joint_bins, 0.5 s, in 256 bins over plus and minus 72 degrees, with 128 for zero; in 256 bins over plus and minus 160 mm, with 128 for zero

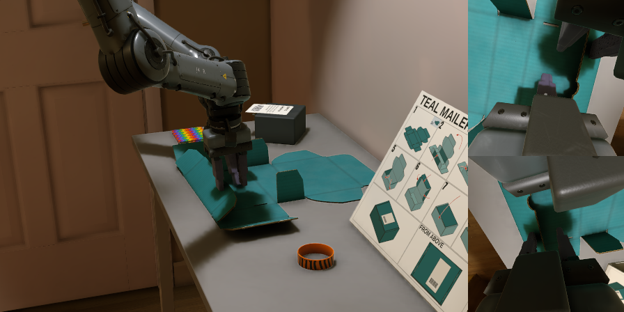R joints 15 14 -47 73 -45 -63 -2, 378 -73 49, 6 1 -100, 100 1 6, 42. L joints 23 11 -56 54 -38 -24 -4, 415 -2 20, 9 -44 -89, -100 -4 -8, 0. Torso joints 730. Base. Camera -63 -1580 706, 27 90 -36, 95 -30 -4

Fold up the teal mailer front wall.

115 133 132 150 120 117 137 163 128 128 128 128 128 128 128 1 128 128 128 128
